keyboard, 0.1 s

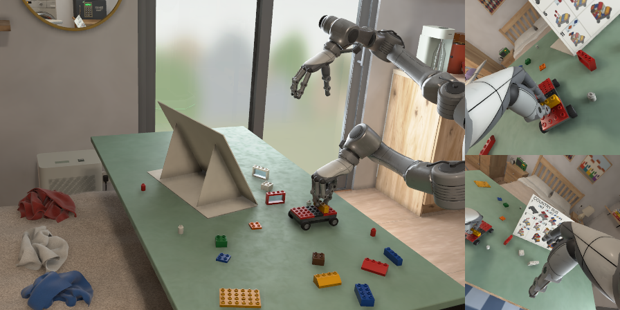R 300 415 1777, 0 100 0, -93 0 -37, 104, tips 9 -10 133, 25 112 135, 7 113 135, -11 113 131. L 312 686 1489, -3 100 -3, 91 4 41, 2, tips 16 -36 134, 17 -61 135, 7 -49 68, -11 -47 60. Base. Camera 749, 2 34 94, 100 -6 0

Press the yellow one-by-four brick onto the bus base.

L> f1 x2
